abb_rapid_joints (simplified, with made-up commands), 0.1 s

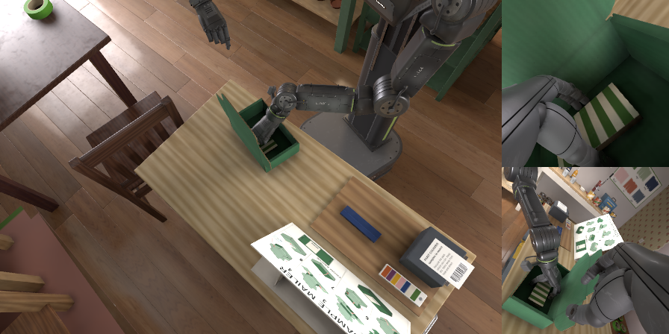R joints 61 63 -65 102 120 -61 -62, 467 -183 299, 1 24 -97, 5 97 24, 19, tips 13 18 104, 13 61 106, 5 36 62, -8 34 56, -18 33 50. L joints 12 2 -42 81 -19 -62 51, 485 9 15, 3 0 -100, -100 -4 -3, 71, tips 13 4 105, 20 -79 106, 5 -80 105, -8 -35 51, -18 -34 47. Torso joints 859. Base. Camera 703 516 1071, -11 -38 -92, -85 52 -11
T_ROB_R: MoveAbsJ [60.8,62.6,-65.4,102.3,120.0,-61.1,-61.7], v10, fine, tool0;
T_ROB_R: g_MoveTo 18.6;
T_ROB_R: Set_thumb [13.0,17.5,104.4];
T_ROB_R: Set_index [12.6,60.9,105.6];
T_ROB_R: Set_middle [5.4,36.5,62.1];
T_ROB_R: Set_ring [-8.0,33.8,55.8];
T_ROB_R: Set_little [-17.9,32.8,50.0];
T_ROB_L: MoveAbsJ [12.2,2.4,-41.9,81.3,-19.3,-61.8,50.8], v10, fine, tool0;
T_ROB_L: g_MoveTo 70.9;
T_ROB_L: Set_thumb [12.6,4.1,104.5];
T_ROB_L: Set_index [19.8,-79.1,105.9];
T_ROB_L: Set_middle [5.5,-79.6,105.3];
T_ROB_L: Set_ring [-8.2,-34.8,51.5];
T_ROB_L: Set_little [-18.4,-33.5,46.7];
Set_torso [859.2];
Set_base [0.0,0.0,0.0];

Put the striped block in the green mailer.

T_ROB_R: Set_thumb [13.2,17.6,104.4];
T_ROB_R: Set_index [12.7,61.1,105.0];
T_ROB_R: Set_ring [-8.0,33.9,55.9];
T_ROB_R: Set_little [-17.4,32.9,49.4];
T_ROB_L: MoveAbsJ [12.0,2.6,-41.9,82.2,-19.5,-62.2,50.7], v40, fine, tool0;
T_ROB_L: g_MoveTo 59.8;
T_ROB_L: Set_thumb [12.6,-7.4,106.0];
T_ROB_L: Set_index [19.8,-75.6,106.4];
T_ROB_L: Set_middle [5.5,-74.1,105.3];
T_ROB_L: Set_ring [-8.2,-33.2,54.7];
T_ROB_L: Set_little [-17.9,-33.1,48.5];
